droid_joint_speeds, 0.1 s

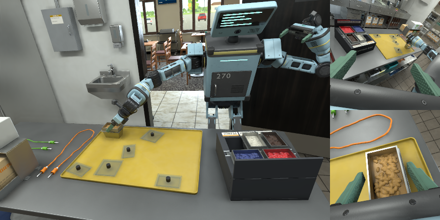R joints 85 59 -69 50 -145 82 94, 497 -755 75, -10 -70 -71, -99 15 0, 84. L joints 53 67 49 139 -53 86 33, 235 286 481, 61 -73 -30, -72 -67 19, 110. Torso joints 463. Base. Camera 1447 -290 653, -89 -13 -44, -11 99 -7

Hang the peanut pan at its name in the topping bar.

[0.00, -0.01, 0.00, -0.02, -0.01, -0.01, 0.00, 0.60, 0.00, 0.00, 0.00, 0.00, 0.00, 0.00, 0.00, 0.00, 0.000, 0.000, 0.000, 0.00]
